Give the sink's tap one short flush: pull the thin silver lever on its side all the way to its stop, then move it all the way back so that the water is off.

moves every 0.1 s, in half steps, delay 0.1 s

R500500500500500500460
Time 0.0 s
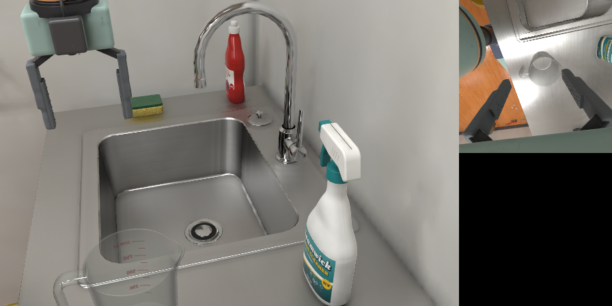C532 R456567373500600500597500525080e385446383

R508504509502504499460
R522510525507512498460
R541520546511520497500
R558528565516528496474
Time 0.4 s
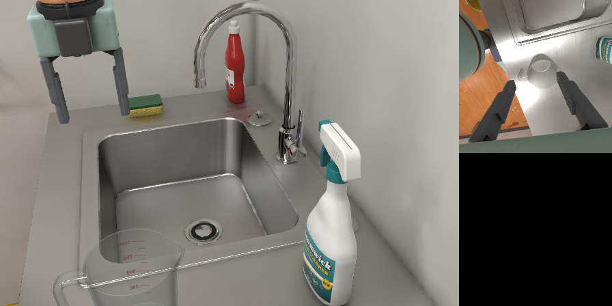C532 R458568376501600502598499520048e386446383

R567532577518534495500
R570532580521536494500
R570532580521536492500
R570532580521536492500
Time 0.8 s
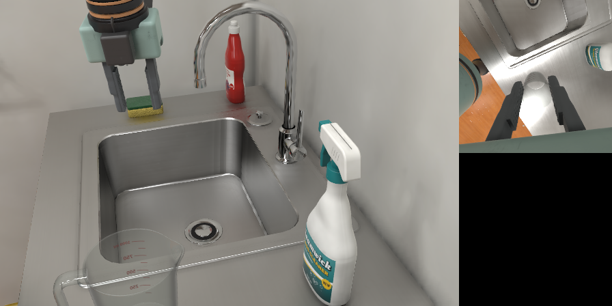C532 R470574390505599513600495499036e396450386

R572532580519536493500
R572534578521536494500
R572532578521536494500
R571532576521536492500
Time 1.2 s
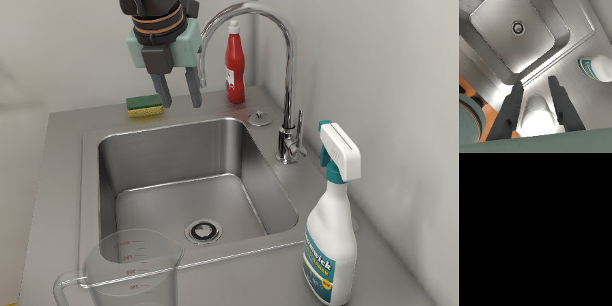C532 R483580405513596523597493476036e406456388

R571532578521536492500
R571532578521536494500
R573530576521536494500
R575530577519536493500
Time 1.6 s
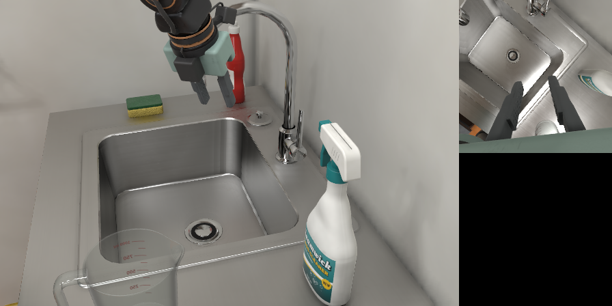C532 R496586419523592531588494454036e415463391

R573530576519538491500
R573530576519536491500
R565528568519534493500
R554522556516528494500
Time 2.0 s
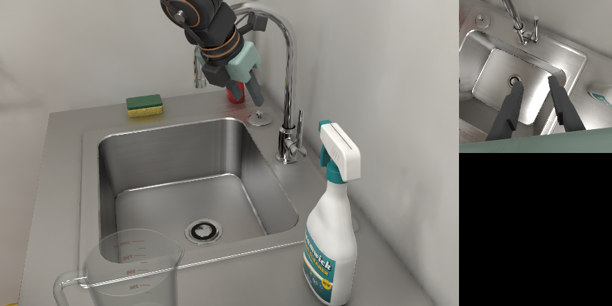C532 R509592433534587536575497434036e423471395

R537514536511518497500
R518504516505508497500
R505500504
hold
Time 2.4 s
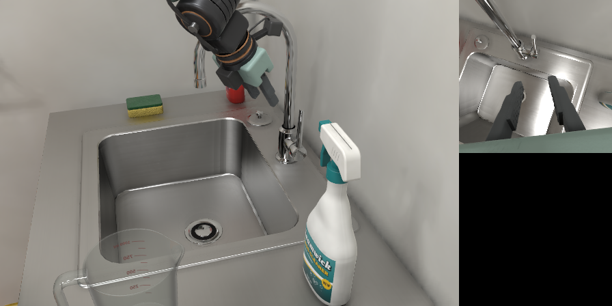C532 R515595439539584537568500427036e428477397

hold
R504504501501500498500
R523522520506504494500
R545546539514508488500
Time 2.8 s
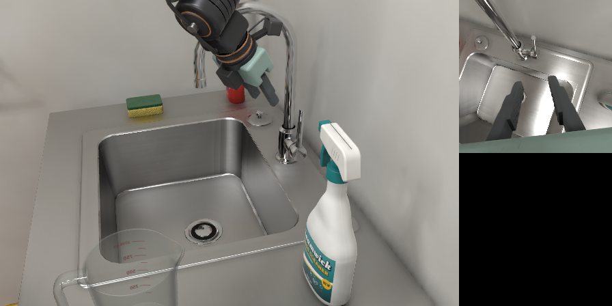C532 R516595440540584537568500426036e428477396

R563566555520510483500
R571570557523512480500
R572560553523512480500
R567550547520512481500
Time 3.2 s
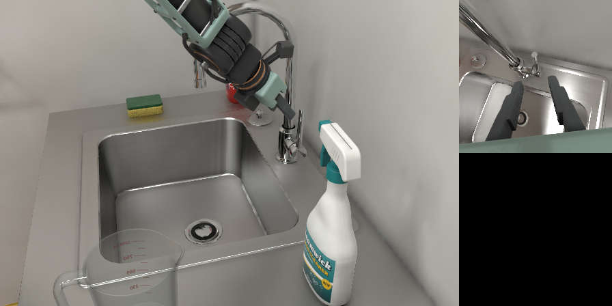C532 R527607450551574543563502423036e441494383

R555538538515508486500
R541530529509506490500
R526518518507502492500
R514510510507502492464
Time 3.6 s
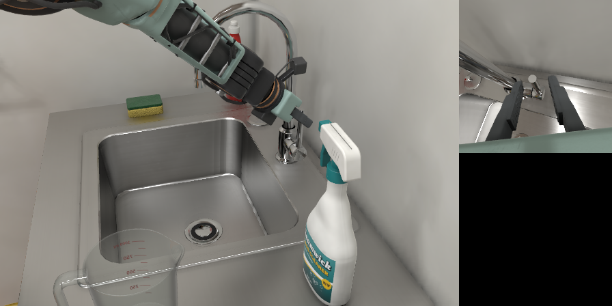C532 R536614456559566546559504420036e449517372

R507504504506500494500
R503498503506500494500
hold
hold
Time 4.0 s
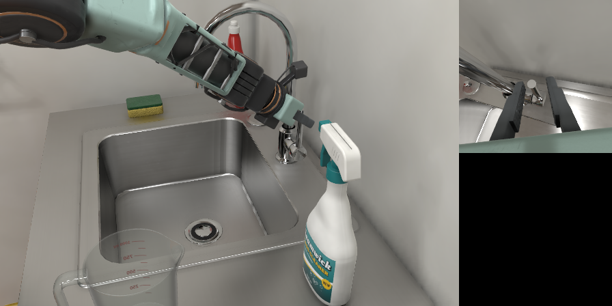C532 R538615457561562549559504420020e450525368

hold
hold
hold
R491500495498498491500
R480500492497496482500
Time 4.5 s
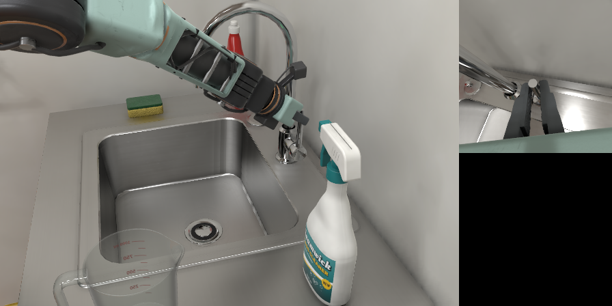C532 R537615458561562549559505420011e450526367

R466504490495492474500
R458508487490490470500e487576431
R458512487489490467500
R460516488487490467500
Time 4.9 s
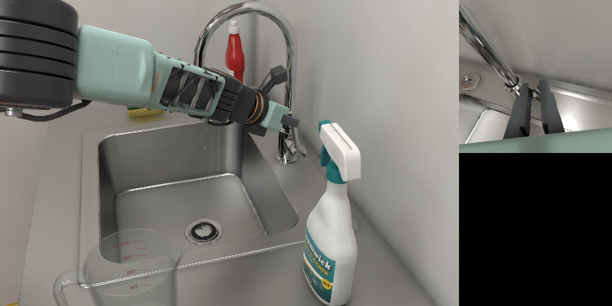C532 R532615456569551551563494422011e449538354

R464520489487490467500
R466522490484490470500
R471522491487492475500
R477522493489494482500
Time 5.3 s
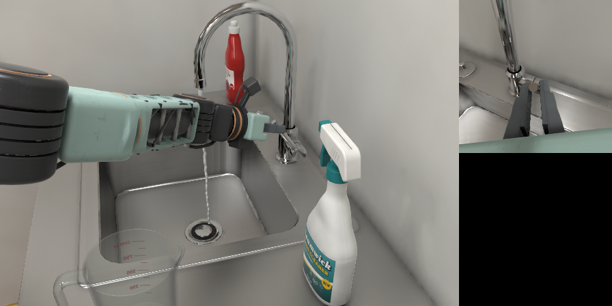C532 R526618454575539553564475427011e445551346

R484516497493496489500
hold
hold
hold
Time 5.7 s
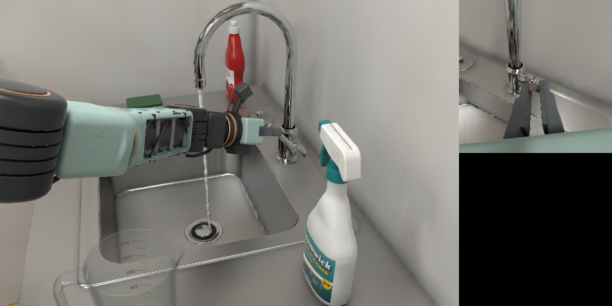C532 R525618454577535553564469429011e444555344

R498506499501504511500
R506500502504506520500
R517492505510508530500
R529486509512510535500e517438532
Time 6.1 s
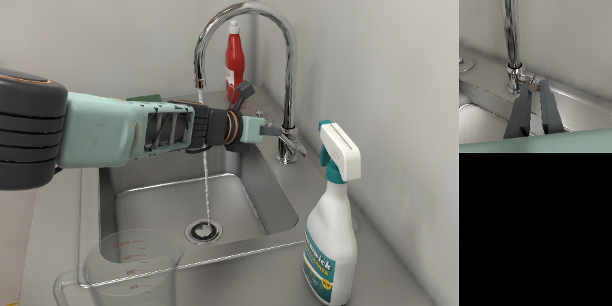C532 R525618454576540552564474428011e445553345

R539484510512510535500
R543488511510510535500
R548492513509510534500
R548496513507510533500
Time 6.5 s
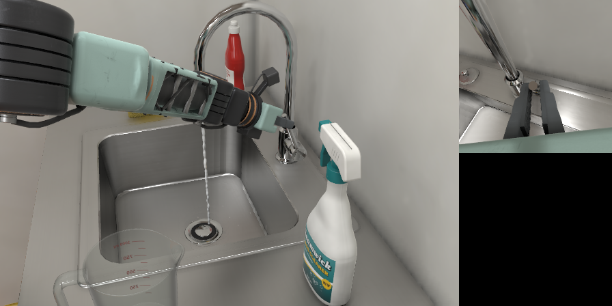C532 R531615456568554550563493423011e448539353

R547500512505508525500
R541502510502506513500
R529502507501504502500
hold
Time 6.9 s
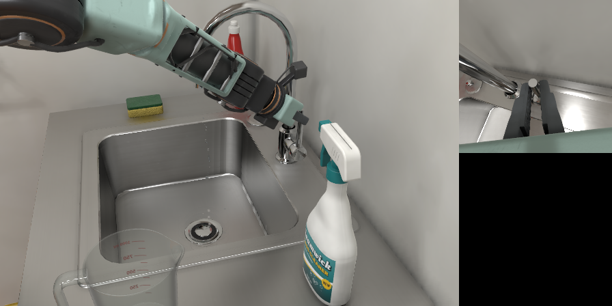C532 R537615457560562550560506420011e450525367

hold
hold
R518500503499502498525
hold
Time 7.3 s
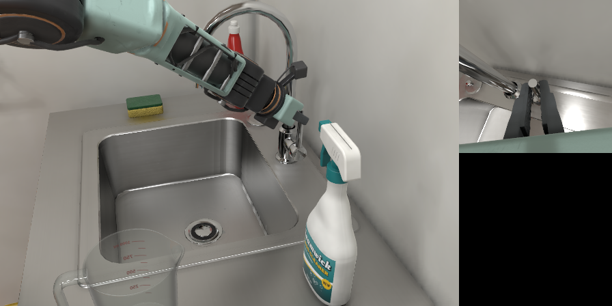C532 R537615457561562550560505420011e450525368

hold
hold
hold
hold
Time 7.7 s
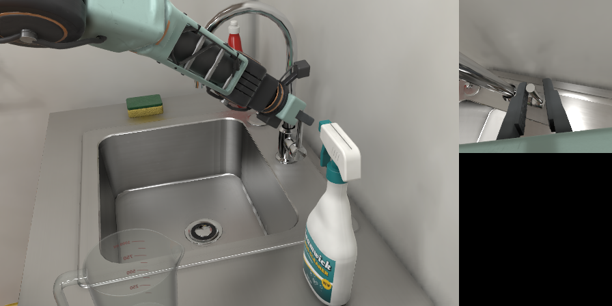C532 R539615458561562549559505420032e451525368

hold
R489488488e495500475
R478478477e491492455
R458458458e480468433
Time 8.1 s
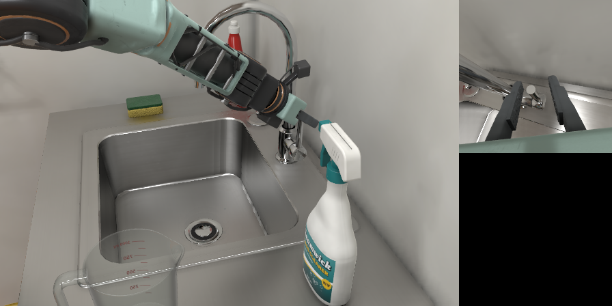C532 R539614457562562549559504419036e451525368

R443438447501500498540e471446424
R434432440500500500540e462436418
R433432438500500500540e457436420
R440438444500500500540e456438430
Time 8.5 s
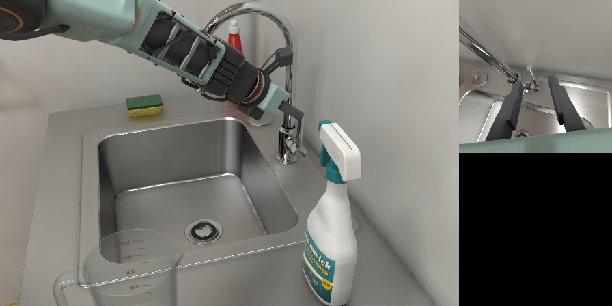C532 R529604448562562549559504419040e446518355

R447450453500498500530
R467468471
R485484487
R497496497
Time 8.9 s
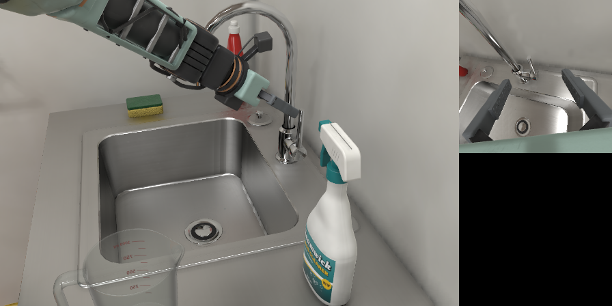C532 R520595440562562549559504420079e439508344

hold
hold
hold
hold
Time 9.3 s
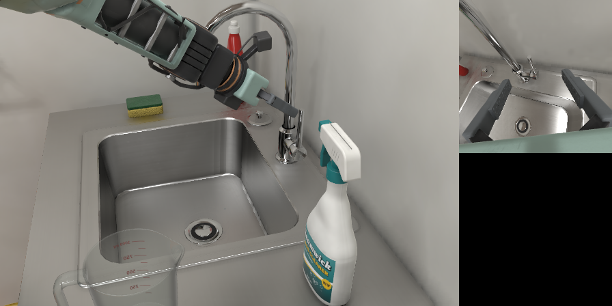C532 R520595439562562549560504420079e438507344

hold
hold
hold
hold
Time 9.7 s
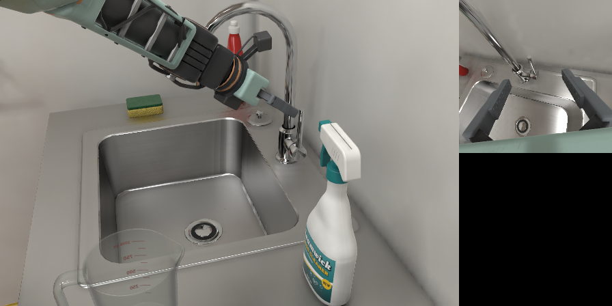C532 R520595440562562549560504420079e438507344

hold
hold
hold
hold
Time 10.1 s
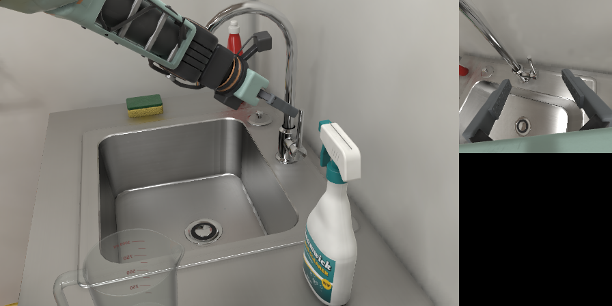C532 R520595440562562549560504420079e438507344

hold
hold
hold
hold
